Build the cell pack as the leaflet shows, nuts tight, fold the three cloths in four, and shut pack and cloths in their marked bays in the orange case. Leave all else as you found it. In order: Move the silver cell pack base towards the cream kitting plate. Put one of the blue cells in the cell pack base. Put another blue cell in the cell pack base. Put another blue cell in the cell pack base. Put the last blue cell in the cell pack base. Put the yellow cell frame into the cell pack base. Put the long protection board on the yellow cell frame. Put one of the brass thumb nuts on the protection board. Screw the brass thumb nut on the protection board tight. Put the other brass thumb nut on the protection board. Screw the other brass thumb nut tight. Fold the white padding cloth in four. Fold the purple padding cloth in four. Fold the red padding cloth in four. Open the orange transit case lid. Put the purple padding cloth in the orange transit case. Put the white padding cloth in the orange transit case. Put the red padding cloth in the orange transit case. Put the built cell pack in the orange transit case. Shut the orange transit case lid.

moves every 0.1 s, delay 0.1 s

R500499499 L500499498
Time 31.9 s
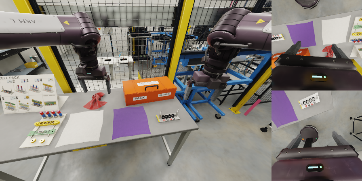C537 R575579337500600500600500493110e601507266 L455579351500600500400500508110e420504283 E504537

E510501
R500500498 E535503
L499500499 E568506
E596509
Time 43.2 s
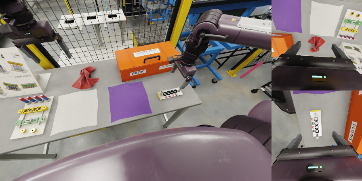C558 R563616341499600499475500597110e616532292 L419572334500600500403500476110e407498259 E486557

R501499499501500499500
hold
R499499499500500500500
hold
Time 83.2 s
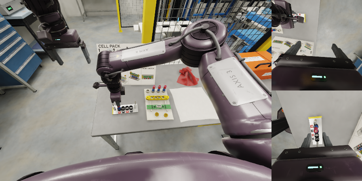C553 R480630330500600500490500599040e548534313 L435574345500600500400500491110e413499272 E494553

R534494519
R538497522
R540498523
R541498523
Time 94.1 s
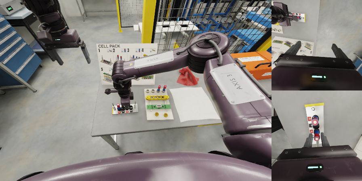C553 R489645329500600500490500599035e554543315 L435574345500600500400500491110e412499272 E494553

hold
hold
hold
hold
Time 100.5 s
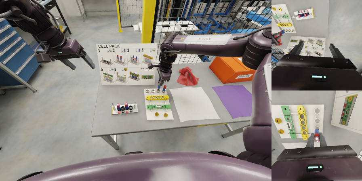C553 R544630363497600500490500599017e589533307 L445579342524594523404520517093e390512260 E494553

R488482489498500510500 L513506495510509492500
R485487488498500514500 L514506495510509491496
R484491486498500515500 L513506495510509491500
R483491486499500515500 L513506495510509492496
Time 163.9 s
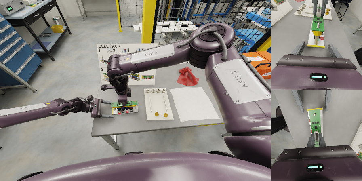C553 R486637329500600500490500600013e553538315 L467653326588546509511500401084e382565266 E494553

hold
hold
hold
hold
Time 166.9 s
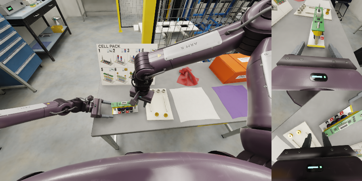C553 R512630322500600500405500533036e576523308 L467653326588546509511500401084e382565266 E494553

R516501496500483500500
R515501496500483500500 L502499500
R515501496500482500500e508495495 L502499499501500500497
R515502496500482500500e508495495 L503500499501500500496
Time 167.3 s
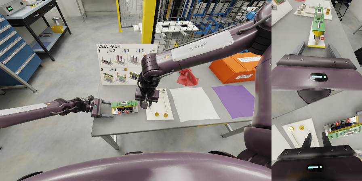C553 R518631321500600500400500510036e580522307 L467654326589546509510500401081e382565267 E494553

R515502496500483500500 L502500499500500500500
R515501496500483501500e512502496 L502499500
R515501496500483500500e514503496 L502500500
R515501496500483500500e514506497
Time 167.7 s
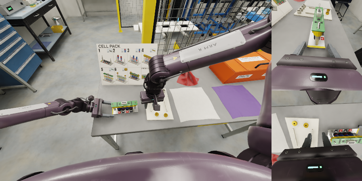C553 R525632320500600500402500479036e586521304 L468654327589545509510500401077e383566267 E494553

R515501496500483500500e516510497
R515502496500483500500e516511497 L501499499500500500497
R514504496500483500500e513508497 L501499499500500500497
R513505496500483500500e512509497
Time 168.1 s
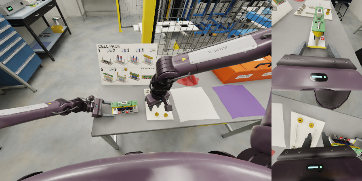C553 R531633318500600500411500454036e593525302 L468654327589545509510500401077e383566267 E494553

R512509497500483500500e511514499
R510514498500484500500e507514501
R507518500500486500500e503516504
R506520500500487500500e502521505
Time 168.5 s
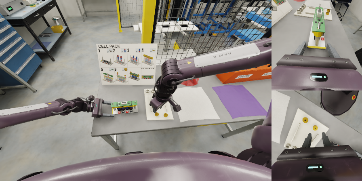C553 R535637318500600500424500435036e596529302 L468654327589545509510500401074e382566267 E494553

R504519499500489500500e504522504
R503517499501493500500e503520503
R502513499501496500500e500514503
R501511499e499510503
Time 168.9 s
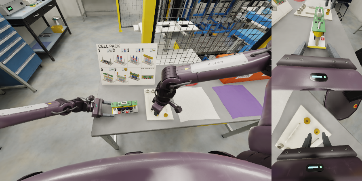C553 R537645318500600500435500424036e598538303 L468654327589545509510500401074e382566267 E494553

R500511499e498509503
R500511499e500511502
R500509499e502513501
R501508499e501511501
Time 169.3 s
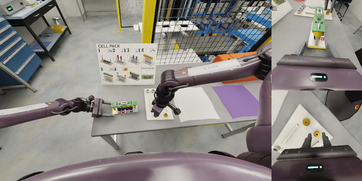C553 R537650318500600500437500423036e598542304 L468653327589545509510500401074e382565267 E494553

R501506499
R500503499
hold
hold
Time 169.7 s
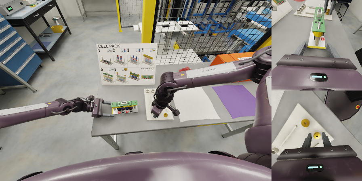C553 R537653318500600500436500423036e598545304 L468654327589545509510500401074e382566267 E494553

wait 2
R501500499500500500464 L501499499500500500460
L501499499500500500460
L501500499500500500460
hold
L500499499
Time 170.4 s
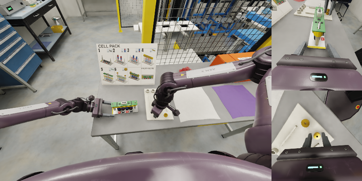C553 R537653318500600500436500423024e598545304 L468654327589545509510500401063e383566267 E494553

L500499499500500500460
L500499499500500500490
L500499499500500500490
L500499499500500500490
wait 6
R500499499
hold
hold
R500498499
R500496499
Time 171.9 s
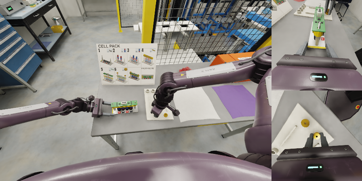C553 R537653318500600500436500423024e598545304 L468654327589545509511500401064e382566267 E494553

R500492499
R500489499500499500500
R498486499500497500500
R495483500500494500500
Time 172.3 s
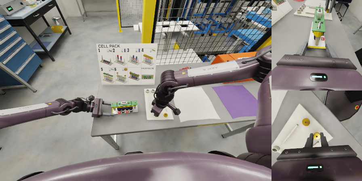C553 R536650317500600500437500422024e599544304 L468654327589545509511500401064e382566267 E494553

R493481500500490500500
R491480500500486500500
R489480500500484500500
R489480500500484500500
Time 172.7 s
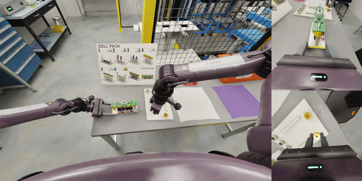C553 R533641318500600500452500412024e598539304 L468654327589545509511500401064e382566267 E494553

R488480500500484500500
R488480500500483500500
R488480500500483500500
R488481500500483500500
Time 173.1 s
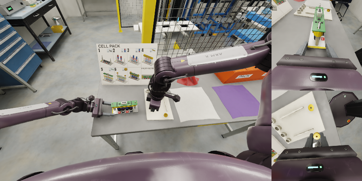C553 R527633318500600500476500403024e594534305 L468654327589545509511500401064e383566267 E494553

R486485500499484500500
R484489501499484500500e483490505
R482493502500483500500e480491506
R480497502501483500500
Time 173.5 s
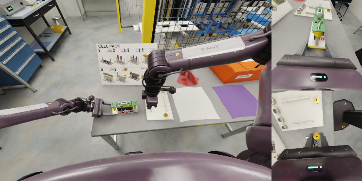C553 R521627319500600499501499400024e588529306 L468654327589545509511500401064e383566267 E494553

R479499502500484500500
R478499502500483501500
R478499502500483501500
R479499502500483500500
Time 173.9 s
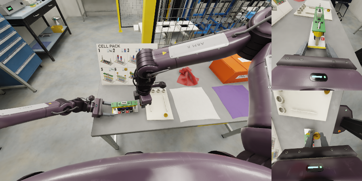C553 R511627321500600500527500404024e579528309 L468654327589545509511500401064e383566267 E494553

R479499502501483500500
R479499502501484501500
R479499502500484501500
R479499502500483500500
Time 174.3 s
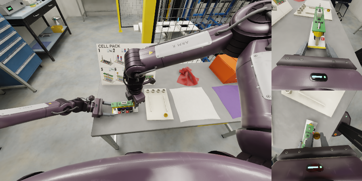C553 R501626322500600500551500414024e569527311 L468654327589545509511500401064e383566267 E494553

R479499502500483500500
R479499502500483500500
R479499502500483500500
R479499502501484501500
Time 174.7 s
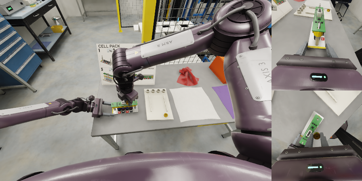C553 R491626323501600500572499430024e559526311 L468654327589545509510500401064e383566267 E494553

R479499502501484501500
R479499502500483500500
R479498502500483500500
R479499502500483500500
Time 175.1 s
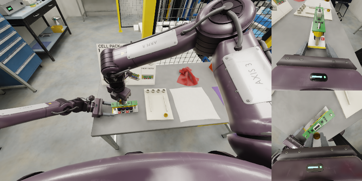C553 R481626325500600500587500451024e549525311 L468654327589545509510500401064e383566267 E494553

R480499502500483500500
R480499502501484501500
R483500501501487501500
R487503501500490500500
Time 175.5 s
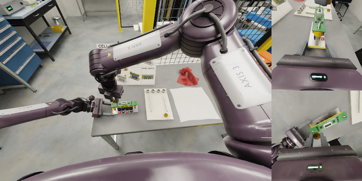C553 R472626326500600500597500474024e540525308 L468654327589545509510500401064e383566267 E494553

R493506500500493500500
R497508499500496500500
R500507499
R501507499
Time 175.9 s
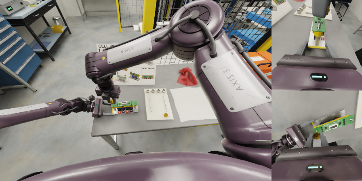C553 R469629326500600500599500483024e535526307 L468654327589545509510500401064e383566267 E494553

R501505499
R501503499
hold
hold
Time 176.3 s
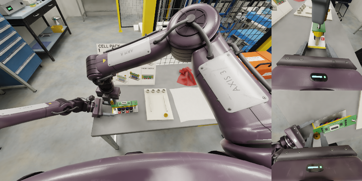C553 R469632327500600500599500483024e534528308 L468654327589545509510500401064e383566267 E494553

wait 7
R501500499
R501501499
R502502499
R502502499
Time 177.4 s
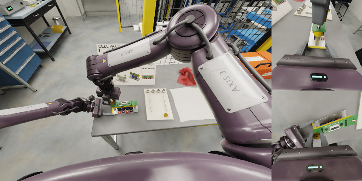C553 R469632327500600500599500483024e534528308 L468654327589545509510500401064e383566267 E494553

R501501499
R501501499
R501502498
R501502498
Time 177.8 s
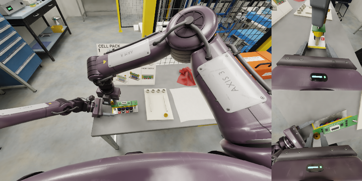C553 R469633327500600500599500483024e534528308 L468654327589545509510500401064e383566267 E494553

R501501499
R501501499
R501501499
hold
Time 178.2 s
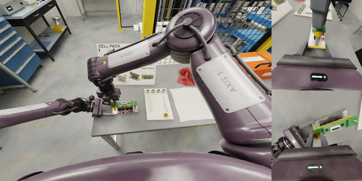C553 R469634327500600500599500483024e533529308 L468654327589545509510500401064e383566267 E494553

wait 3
R502500499
hold
R501501499
R501501499
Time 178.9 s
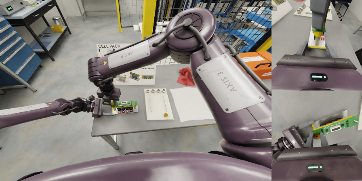C553 R469634327500600500599500483024e534529308 L468654327589545509510500401064e383566267 E494553

R501501499
R502501499
hold
hold
R502502499
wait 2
R502502499500509500500
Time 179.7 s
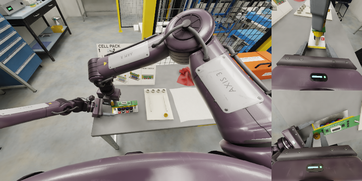C553 R469635327500600500599500483024e533530308 L468654327589545509510500401064e383566268 E494553

R502502499500519500500
R502502499500530500500
R502502499500538500500
R502502499500541500500
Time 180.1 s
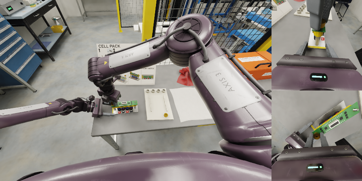C553 R469635327500600500587500451024e534532309 L468654327589545509510500401064e383566268 E494553

R501502499500542500500
R501501499500542500500
R501501499500542500500
R501501499500543500500
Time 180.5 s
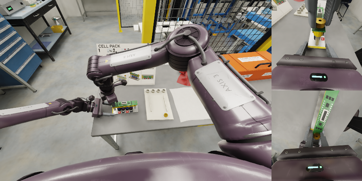C553 R469635327500600500534500406024e537539312 L468654327589545509510500401064e383566267 E494553

R501501499500543500500e501510502
R501501499500542500500e499502500
R501501499500542500500
R501501499500542500500e499503500
